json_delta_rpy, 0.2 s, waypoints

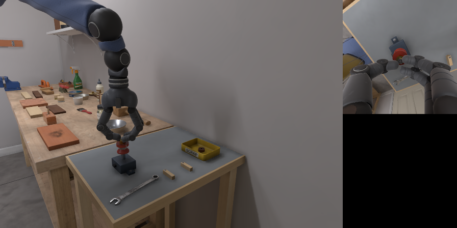R 530 -539 111, 0 0 -100, 41 -91 0, 4, tips 0 -14 159, 15 14 161, -15 10 161. Base. Camera -61 -886 405, 92 27 -29, 29 -96 1

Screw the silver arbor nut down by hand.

{"arm": {"position": {"x": 0.2, "y": 0.2, "z": -0.4}, "rotation": {"roll": 0.1, "pitch": 0.0, "yaw": 0.0}, "grip": 0.00, "thumb": {"thumb_x": 0.0, "thumb_y": 4.5, "thumb_z": -3.5}, "index": {"index_x": 0.0, "index_y": -5.8, "index_z": -2.4}, "middle": {"middle_x": 0.0, "middle_y": -4.4, "middle_z": -2.2}}}
